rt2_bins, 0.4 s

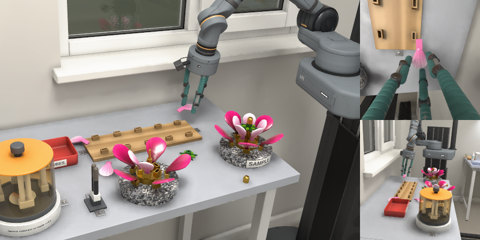R 476 -144 71, 8 -14 -99, 84 -52 15, 38. Base. Camera 950 1155 746, -28 -84 -47, -96 28 7

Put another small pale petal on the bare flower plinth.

0 141 143 137 95 136 174 205 128 128 128
